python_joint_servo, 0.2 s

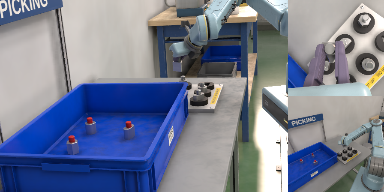R joints 82 68 85 140 94 -116 159, 438 -262 173, 41 -65 -64, -85 -52 -2, 17. Torso joints 518. Base. Camera 652 1331 542, -4 -95 -30, -99 7 -8
arm.servo_j([1.424, 1.195, 1.489, 2.438, 1.648, -2.020, 2.780])
arm.gripper.move(0.017)
torso.move(0.518)
base.move(0.000, 0.000, 0.000)

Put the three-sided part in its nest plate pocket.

arm.servo_j([1.536, 1.225, 1.446, 2.495, 1.601, -2.042, 2.814])
arm.gripper.move(0.000)
